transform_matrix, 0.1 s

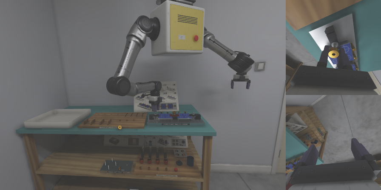R -120 -561 1038, 1 0 -100, -76 -65 0, 94. L 95 118 923, 0 0 -100, 42 -91 0, 27. Base. Camera -714 638 1228, 87 -45 -20, -47 -88 -4
right matrix: 0.648 -0.761 0.006 -0.120 -0.761 -0.648 0.001 -0.561 0.003 -0.005 -1.000 1.038; gripper: 0.094
left matrix: 0.906 0.423 0.001 0.095 0.423 -0.906 0.003 0.118 0.002 -0.002 -1.000 0.923; gripper: 0.027
base: 0.000 0.000 0.000

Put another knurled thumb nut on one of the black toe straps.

right matrix: 0.647 -0.763 0.005 -0.119 -0.763 -0.647 0.005 -0.560 0.000 -0.007 -1.000 1.037
left matrix: 0.897 0.443 0.002 0.096 0.443 -0.897 0.001 0.114 0.002 0.000 -1.000 0.917; gripper: 0.000
